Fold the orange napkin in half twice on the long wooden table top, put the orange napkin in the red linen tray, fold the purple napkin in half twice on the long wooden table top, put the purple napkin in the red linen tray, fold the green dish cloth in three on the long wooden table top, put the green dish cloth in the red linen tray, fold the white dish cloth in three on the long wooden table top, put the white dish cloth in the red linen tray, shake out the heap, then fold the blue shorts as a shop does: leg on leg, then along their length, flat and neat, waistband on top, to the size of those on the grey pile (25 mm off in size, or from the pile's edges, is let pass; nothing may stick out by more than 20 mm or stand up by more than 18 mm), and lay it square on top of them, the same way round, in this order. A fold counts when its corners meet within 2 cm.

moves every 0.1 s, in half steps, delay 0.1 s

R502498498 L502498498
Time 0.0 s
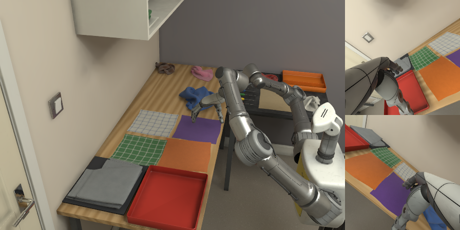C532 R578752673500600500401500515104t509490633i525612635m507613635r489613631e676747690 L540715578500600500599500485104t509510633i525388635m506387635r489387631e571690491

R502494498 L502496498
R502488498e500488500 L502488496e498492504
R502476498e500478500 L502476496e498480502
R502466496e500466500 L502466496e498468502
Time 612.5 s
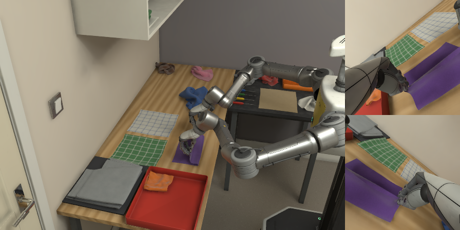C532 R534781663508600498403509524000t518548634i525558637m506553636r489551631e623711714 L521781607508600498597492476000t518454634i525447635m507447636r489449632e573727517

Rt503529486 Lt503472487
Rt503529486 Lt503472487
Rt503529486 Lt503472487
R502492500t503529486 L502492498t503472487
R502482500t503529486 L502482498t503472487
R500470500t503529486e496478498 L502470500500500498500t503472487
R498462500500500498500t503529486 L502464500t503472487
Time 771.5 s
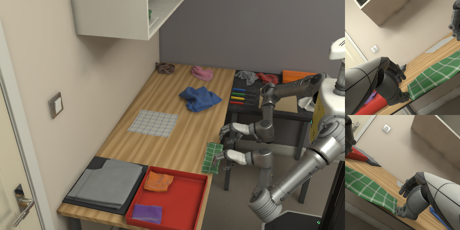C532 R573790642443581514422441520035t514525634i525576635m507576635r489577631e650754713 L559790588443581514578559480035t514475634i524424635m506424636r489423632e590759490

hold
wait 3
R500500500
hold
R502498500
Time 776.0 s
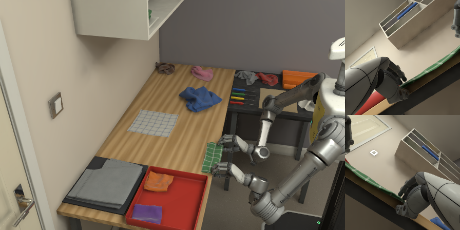C532 R568802644410538523464407509020t515531634i525568635m507565635r489565631e652768702 L554802589410537523536593491020t515469634i524432635m506434635r489438632e597770498

Rt501504500i500496500m500495500r500495500 Li500504500m500505500r500506500
Rt501504500i500496500m500495500r500495500 Lt501496500i500504500m500505500
Ri500496500m500494499r500494500 Lt501496500i500504500m500506499r500505500
Rt501504500i500495500m500493499r500494500 Lt501496500i500505500m500506499r500505500
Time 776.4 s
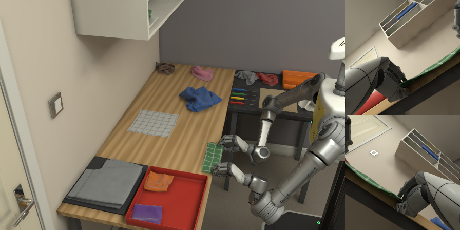C532 R568802644410538523464407509011t516535634i525563635m507561636r489559632e652768702 L554802589410537523536593491012t516466634i524436635m506438636r489444632e597770498

Ri500495500m499493499r500494500 Lt501495500i500505500m500502499
Rt501504501i500495500m499498499r500495500 Lt501494500i500506500r500501500
Rt501503501i500495500 Lt501493500i500507500
Rt501505500i500494499 Lt501496499i500506499r500499499
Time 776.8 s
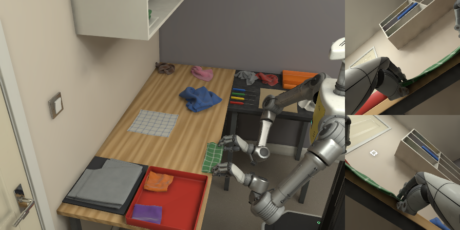C532 R568802644410537523464407509005t517539635i525560636m506561637r489552632e652768702 L554802589410537523536593491011t516465636i525438637m507437636r489447632e597770498

R500502500t501506500i500496500 Lt502484496i498511496m500507498r500502499
Rt501507500i499498499 Lt503476491i497516493m499510496r500503498
Rt501507500i499497499 Lt503471487i496519491m499512495r500504498
Rt501508499i499497498 Lt503473488
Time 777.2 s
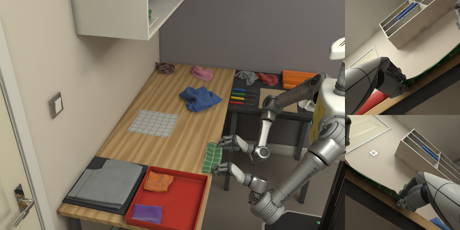C532 R568802644410537522464407509003t517542636i526560637m506561636r489551632e652768702 L554801589410537523536593491000t517456634i527440637m506439636r489449630e596770498

Rt502514495i498487496m500494498 Lt503474488
Rt503525490i496481493m500491496 Lt503475488
Rt504533484i494476490m499488494 Lt503475488
Rt504532485 Lt503475488
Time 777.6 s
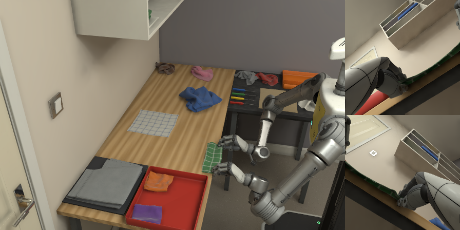C532 R568801644410537523464407510000t517545635i527559637m507561636r489551632e652768702 L554801589410537523536593491000t518456633i527440636m506439636r489450629e596770498

Rt504531485 Lt503475488
R502504500t504530486 L502502500t503475489
Rt504530486 Lt503475489
R502502500t504530486 L502502498t503475489
Rt504530486 L502500498t503475488
Rt503529486 Lt503475488
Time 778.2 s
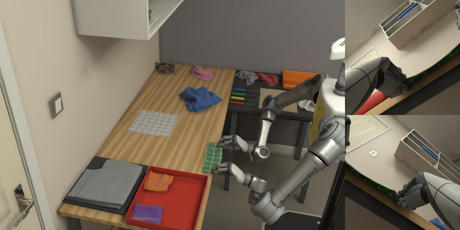C532 R568801644410537523464407510000t518546635i529558637m506561636r489551632e652768702 L554801589410537523536593491000t518456633i527440636m506439636r489450629e596770498

R502502500t503529486 L502500500t503475488
Rt503529486 Lt503475488
R502500500t503529486 L502498500t503475488
Rt503529486 Lt503474488
Rt503529486 Lt503474488
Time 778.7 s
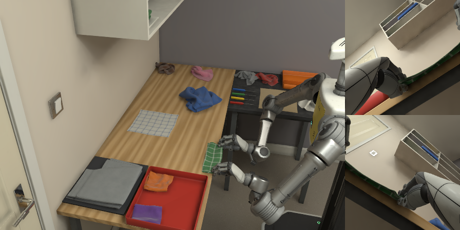C532 R568801644410537522464407510000t518547634i529558637m506560636r489551632e652768702 L554801589410537523536593491000t518456633i527441636m506440636r489450629e596770498

R502500500t503529486 L502498498t503474488
Rt503529486 Lt503474488
R502500500t503529486 L502498500t503474488
R502500500t503529486 L502496500t503474488
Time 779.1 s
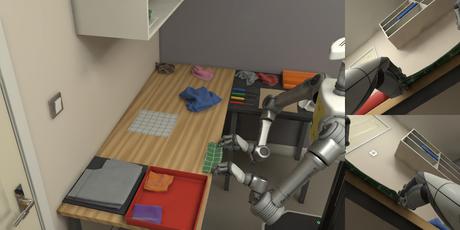C532 R568800644410537522464407509000t518547634i529558637m505559636r489551632e652768702 L554801589410537523536593491000t518456633i527441636m506440636r489450629e596770497

Rt503529486 Lt503474488
R502500500t503529486 Lt503474488
Rt503529486 Lt503474488
Rt503529486 Lt503474488
Rt503529486i491479491 Lt503474488
R502496500500500498500t503529486 L502494500500500498500t503474488
R500488500500500496500t503529486i491479491e492488508 L502488500498500496500t503474488
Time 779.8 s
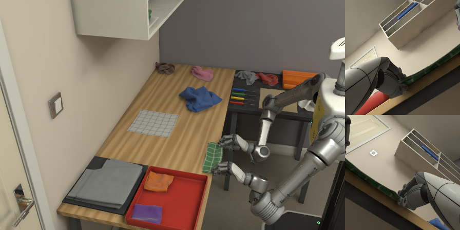C532 R568800644410538522463407509000t518547634i531556636m505559636r489551632e652768703 L554800589410538523537593491000t518456633i527441636m506440636r489450629e596770497

R500478500498500492500t503529487 L500478500498500492500t503474488
R498470500498500488500t503528487 L498470500498500488500t503474488i494519492e484478488
R496464500496500484500t503528487 L496464500496500484500t503474488
R494464502496500480500t503528486 L494464500494500480500t503474489
